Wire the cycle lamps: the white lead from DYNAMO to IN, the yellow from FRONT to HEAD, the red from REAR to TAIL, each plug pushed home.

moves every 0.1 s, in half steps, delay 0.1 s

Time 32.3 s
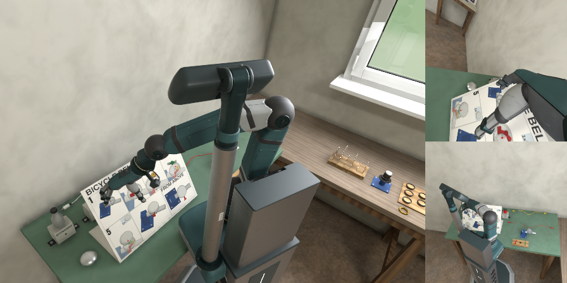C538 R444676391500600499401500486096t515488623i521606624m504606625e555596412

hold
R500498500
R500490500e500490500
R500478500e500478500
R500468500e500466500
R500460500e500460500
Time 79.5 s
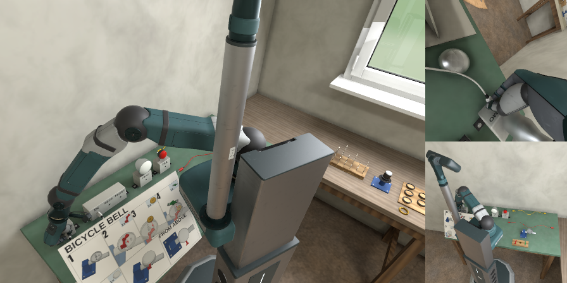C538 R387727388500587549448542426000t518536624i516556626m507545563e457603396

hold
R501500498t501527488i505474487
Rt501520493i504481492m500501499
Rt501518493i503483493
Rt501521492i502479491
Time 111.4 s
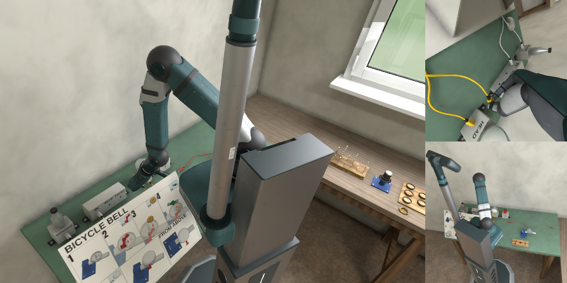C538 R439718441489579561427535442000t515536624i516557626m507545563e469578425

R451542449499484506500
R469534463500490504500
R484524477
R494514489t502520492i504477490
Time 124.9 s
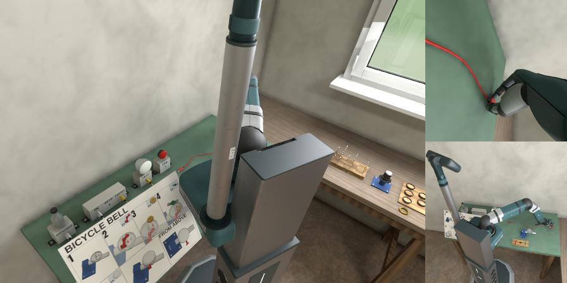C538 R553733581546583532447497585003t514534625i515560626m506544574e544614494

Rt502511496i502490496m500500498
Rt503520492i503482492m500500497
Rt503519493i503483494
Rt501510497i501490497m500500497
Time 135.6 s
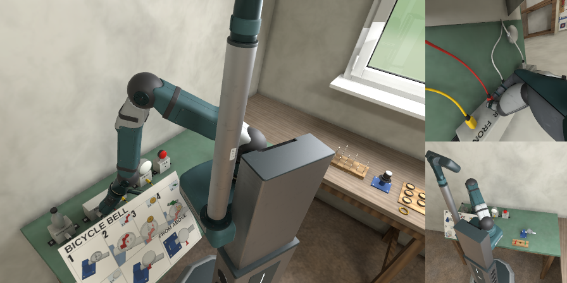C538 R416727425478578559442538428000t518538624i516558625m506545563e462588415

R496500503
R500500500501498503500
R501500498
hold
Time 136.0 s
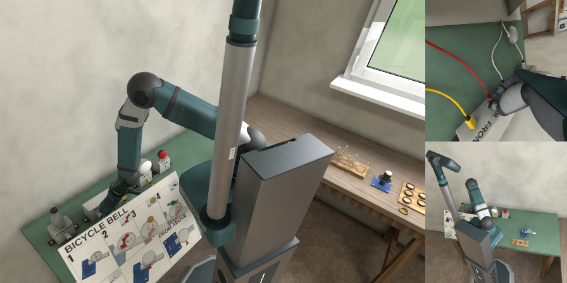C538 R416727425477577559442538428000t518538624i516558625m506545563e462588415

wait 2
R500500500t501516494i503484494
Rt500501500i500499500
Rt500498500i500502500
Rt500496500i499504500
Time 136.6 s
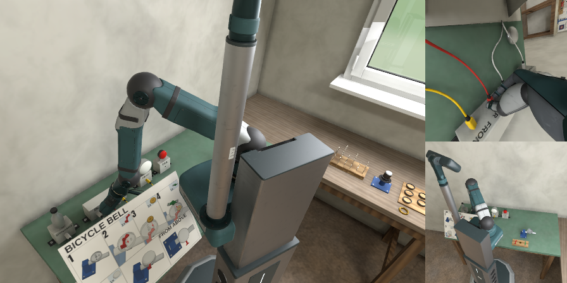C538 R416727424476577559442538428001t518536624i516559625m506545563e462588414

Rt499493500i499507500m500500502
Rt498492500i499507500m500497504
R502500501t498495500i500503500m500500505
Rm500498505
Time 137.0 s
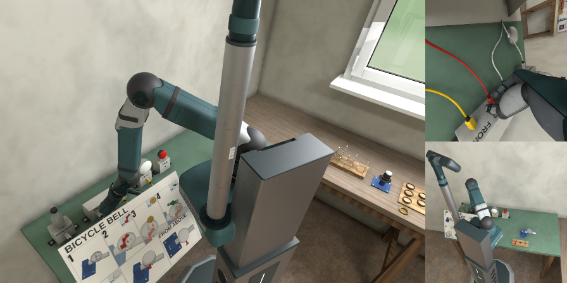C538 R416727424476577559442538428011t517529624i515566625m507543565e462588414

Rm500500507
Rm500500505
R501494498m500501504
R505486494t499501500
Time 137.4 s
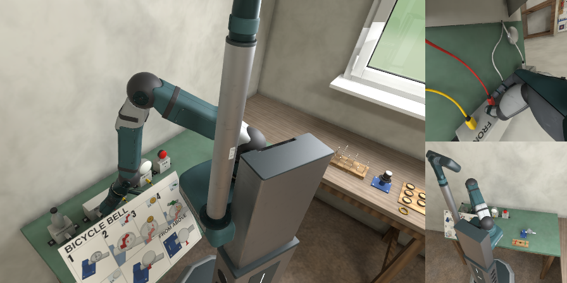C538 R417727424476577559442538428012t516528624i516565625m507543572e462588414

R512476493496504500500m500500502
R521466499493512501500
R530462512488522501500
R538464527487530500500
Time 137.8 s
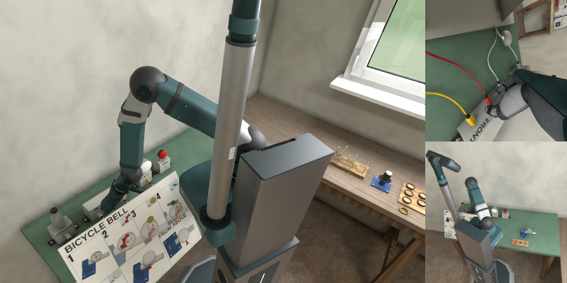C538 R421720424481580557436534431011t515529624i516565625m507543574e466581415

R545474541486532502500
R550486554488534503500
R554496565490536502500
R557500571491534505500
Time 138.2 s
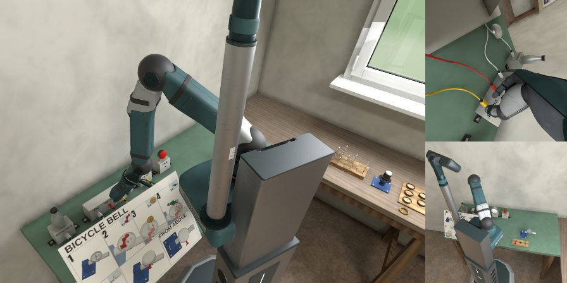C538 R430717432492584553422527444011t515529624i516565625m507543574e469577419

R559506572495534506500
R560512570494534508500
R562514562495534511500
R564516548495532515500
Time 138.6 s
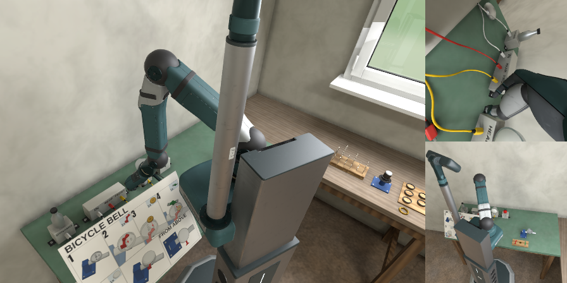C538 R444719447500587549408519467011t515529624i516565625m507543574e472578433

R567516527496530518500
R564514510495526520500
R557512500495522520500
R546510495496516518500
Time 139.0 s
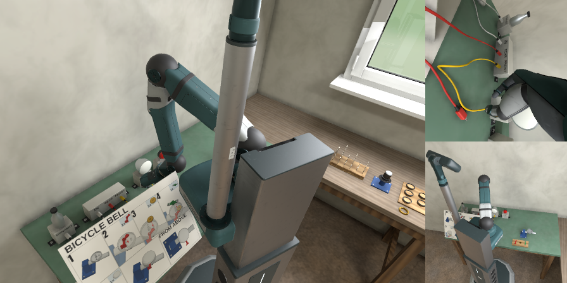C538 R457722450498589546401505485011t515529624i516565625m507543574e470586440

R534508494499512513500
R522506495498506508500
R512504499500504504500
R504502500
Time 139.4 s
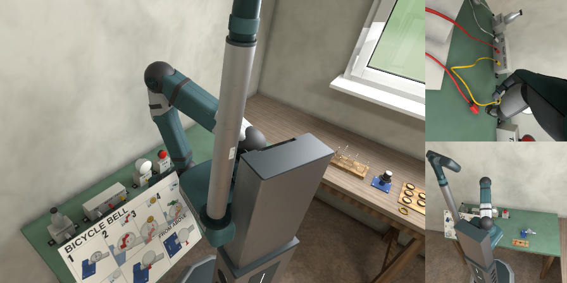C538 R461723448494589545400498491011t515529624i516565625m507543574e468591443

R503500499
R501500498500500500500
R500500500
hold
hold
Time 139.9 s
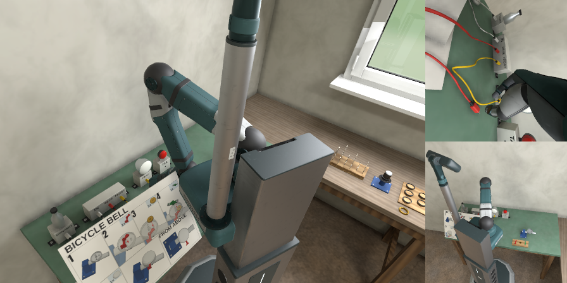C538 R462723448494589545400497492011t515529624i516565625m507543574e468592443

hold
R504500506500504500500
R509504513498508499500
R518508524496514500500
R521512530496518500500
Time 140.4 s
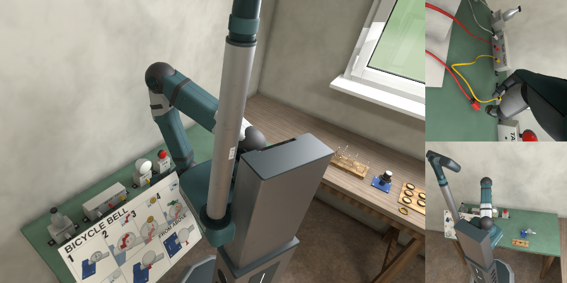C538 R464724451496590544400497497011t515529624i516565625m507543574e469593446

R518518528496516500500
R512522521496512500500
R506528511
R501528503
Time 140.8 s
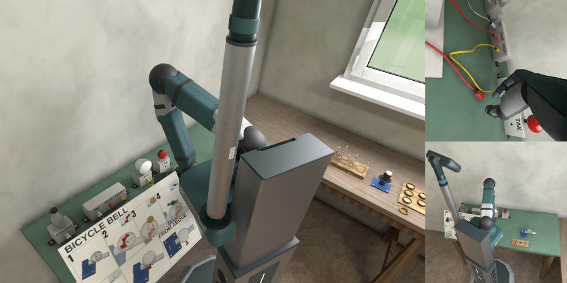C538 R466729455500591541400497506011t515529624i516565625m507543574e470597451

R501524494500496500500
R501516483500494500500
R500510476500492500500
R499504473500492500500
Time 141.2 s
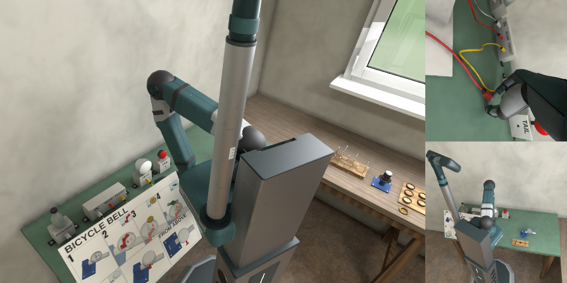C538 R466733452499591541400497503011t515529624i516565625m507543574e467602450

R500502476500492500500
R500502480500494500500
R499502488
hold
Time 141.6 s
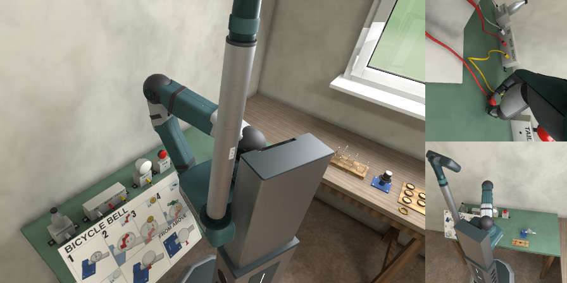C538 R466733448497591541400498498010t514529624i516565625m507543574e465603447

Rt502499500
R501500498t503499500
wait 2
R498500499t502504500i500496500
Rt501504500
Ri500496500
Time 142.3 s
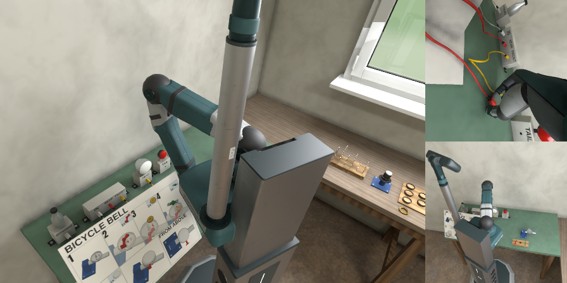C538 R466733448497591541400498498009t515529624i516564625m507543574e465603447

Rt500504500i500496500
Rt500504500i500496500
Ri500495500
R498490499502498501500t501500500
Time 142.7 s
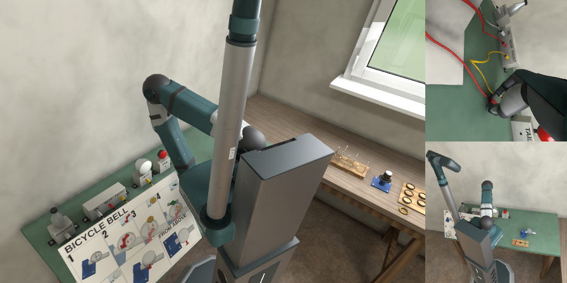C538 R466733448497591541400497498004t515533624i516559626m507543574e465603447

R499480502504496497500t501509497i501491497m500500499
R502476514509492491500t502519494i503482493m500500497
R503478528514488484500t501516495i502486494
R504486539516482479500t501512497i502490497m500500497
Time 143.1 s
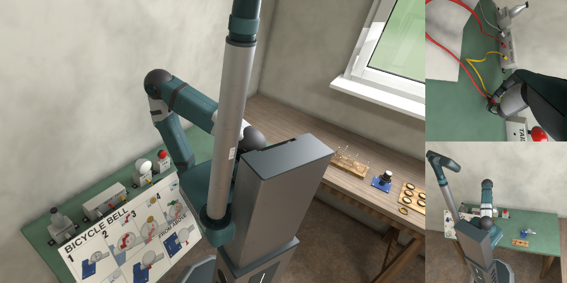C538 R466729450499589545400502494001t515534624i516556625m507543572e467599447

R505492546518480475500m500500497
R505494546518478475500t501513496i502489496m500500497
R505494546516476475500t501515495i502486494m500500497
R507494543515474474500t502513496i502487495m500500497
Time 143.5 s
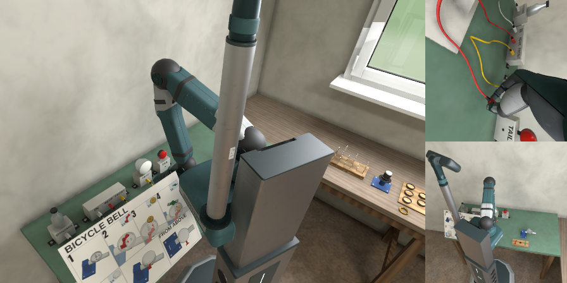C538 R467727461506581558405523478000t515534624i516556625m507544569e473590451

R506494540515474474500i502488496m500500497
R506494540512474475500t501511496i502490496m500500497
R506494540510474474500m500500497
R506494540508472473500
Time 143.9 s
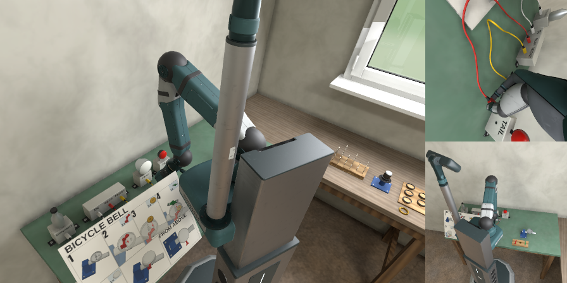C538 R468726468509575566415540465001t515534624i516556625m507544565e477586453

R506496538507472475500t501513496i502488496m500501498
R506496540507472477500
R505498537504472478500t501511497i501490497
R504502533503476479500i501489496
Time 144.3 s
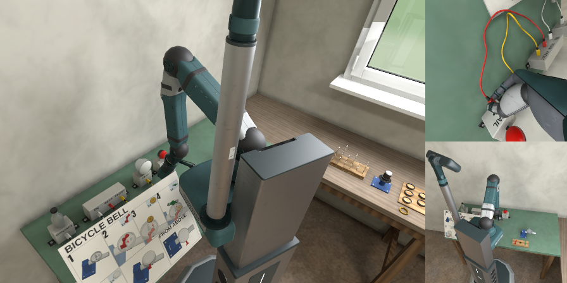C538 R469725477507569572435558450001t515534624i517557625m507545563e482582456

R505506527500480485500
R503510517501488489500
R502514510500494496500
R503512504
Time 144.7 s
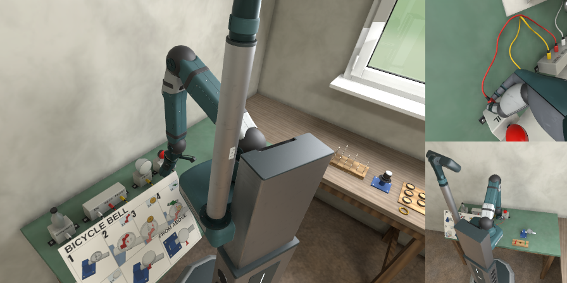C538 R470726481505568573445563445001t515534624i516556625m507545563e483582458

R501506503
R499502502500500500500
R500500500
hold
hold
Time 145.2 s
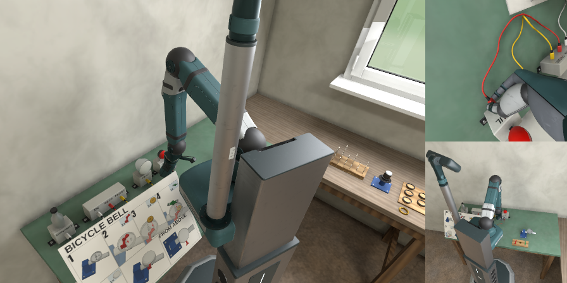C538 R470728482505568573446563445001t515534624i516556625m507545563e483584458

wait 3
R500500500498502499500
R499500502494504495500
R496500503489506490500
R496500505484508486500
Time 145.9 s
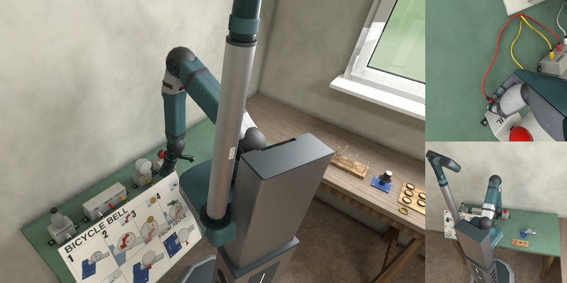C538 R470728482508570571446563444001t515534624i516556625m507545563e483584458

R496498505483510485500
R496498503484510486500
R497500501489508490500
R499500502494506495500
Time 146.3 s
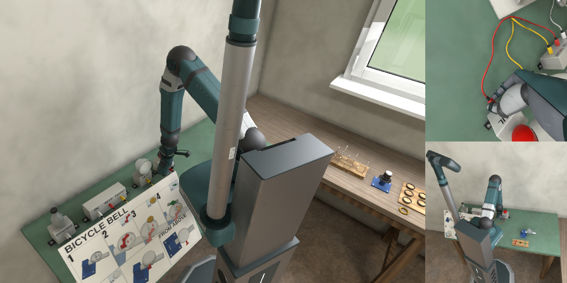C538 R470728482520576562449562440001t515534624i516556625m507545563e483583458

R499500502
R500500500498500499500
R500500500
hold
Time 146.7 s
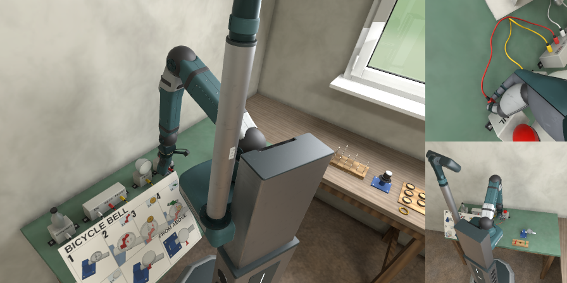C538 R470728482522577560449561440001t515534624i516556625m507545563e483583458

hold
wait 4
R496500503498502499500t501514496i503486495
R493500506t501515495i503486494
R491500509t501516495i502485494
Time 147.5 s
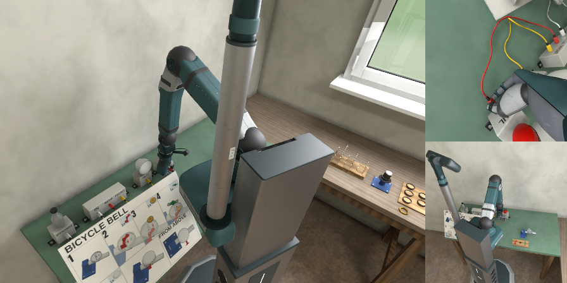C538 R469728483523577559449561440001t515534624i517556625m507545563e483583458

R491500509
R492500507500498500500
R490500507500496500500
R490500507502494501500
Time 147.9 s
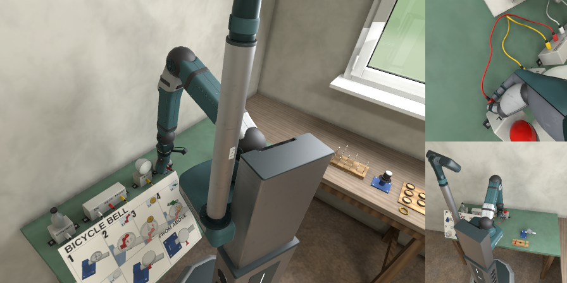C538 R467728484523577559449561439001t515534624i516556625m507545563e483584459

R492498507502494501500
R493498506t501519493i503483493
Rt501522492i504479491
R496500505t502525490i505476489
